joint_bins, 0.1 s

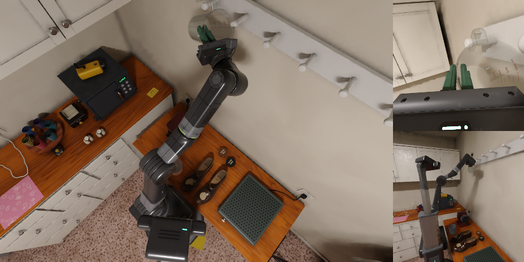R joints 93 26 18 82 73 142, 227 -558 956, 92 -36 12, -35 -93 -10, 8. Torso joints 540. Camera -160 -112 1450, 27 -30 -92, -73 -69 1

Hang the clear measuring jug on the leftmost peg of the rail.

127 128 130 128 127 126 0 128
